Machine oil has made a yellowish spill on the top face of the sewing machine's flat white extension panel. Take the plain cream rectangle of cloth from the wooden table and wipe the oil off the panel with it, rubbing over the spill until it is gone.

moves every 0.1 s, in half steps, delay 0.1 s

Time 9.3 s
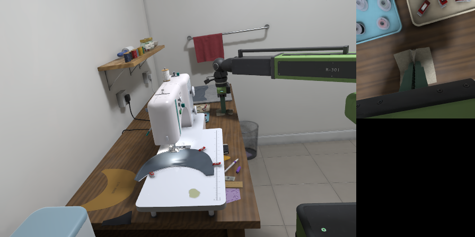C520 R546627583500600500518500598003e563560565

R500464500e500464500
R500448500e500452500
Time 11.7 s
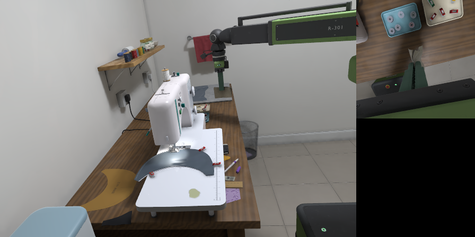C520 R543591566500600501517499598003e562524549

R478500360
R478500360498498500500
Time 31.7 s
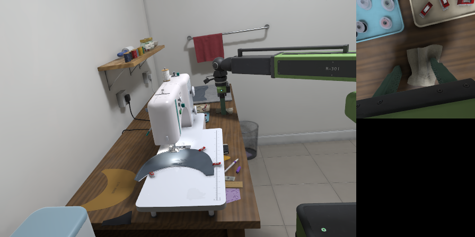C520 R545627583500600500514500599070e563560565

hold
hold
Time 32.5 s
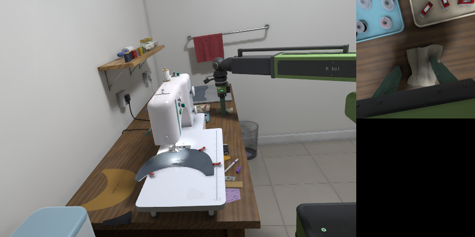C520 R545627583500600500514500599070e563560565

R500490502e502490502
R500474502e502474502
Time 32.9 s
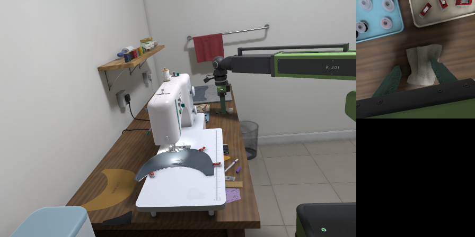C520 R545623584500600500514500599070e563556566

R500428500e502442500
R500428500e502440500
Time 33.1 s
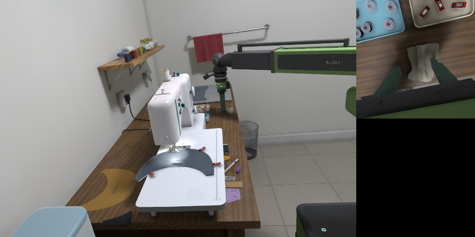C520 R545618584500600500514500599070e563551566

R500430500e502442500
R500430500e502442500
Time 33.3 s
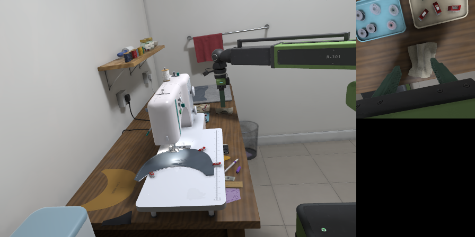C520 R545613584500600500514500599070e563546566

R500438500e502442500
R500454500e502454500
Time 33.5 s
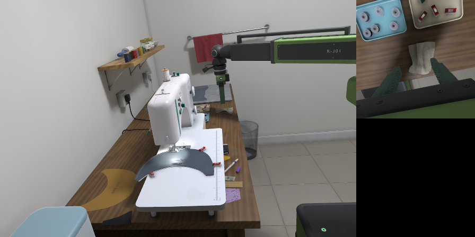C520 R546608584500600500514500599070e563541566

hold
hold
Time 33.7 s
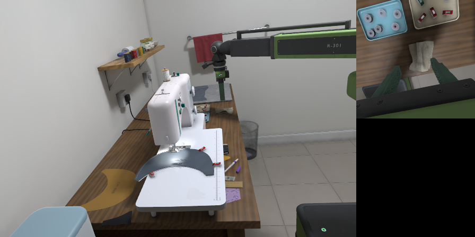C520 R546605584500600500514500599070e563538566

hold
hold
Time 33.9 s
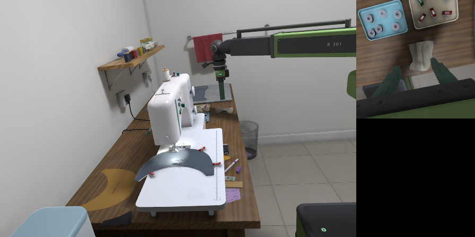C520 R546605584500600500514500599070e563538566

hold
hold
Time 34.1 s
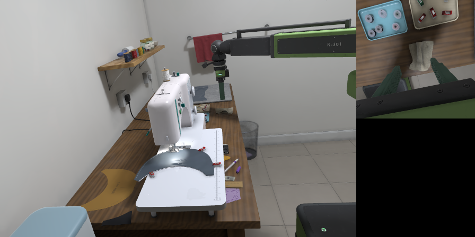C520 R546605584500600500514500599070e563538566

hold
hold
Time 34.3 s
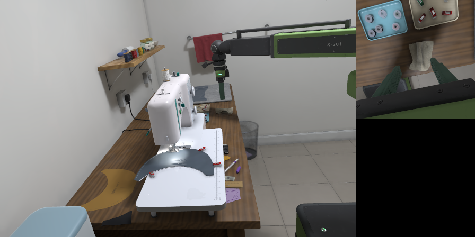C520 R546605584500600500514500599070e563538566

hold
hold
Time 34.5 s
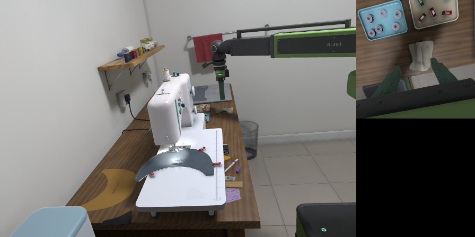C520 R546605584500600500514500599070e563538566

hold
hold
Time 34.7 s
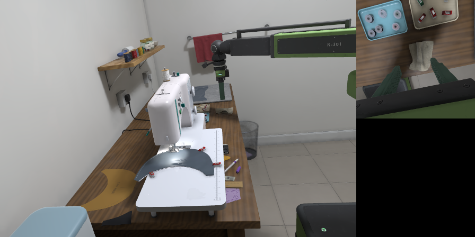C520 R546605584500600500514500599070e563538566

hold
hold
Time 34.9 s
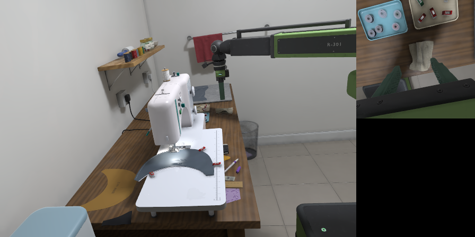C520 R546605584500600500514500599070e563538566

hold
hold
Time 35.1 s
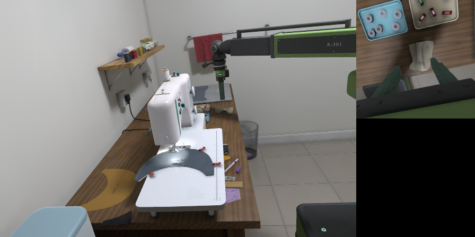C520 R546605584500600500514500599070e563538566

done
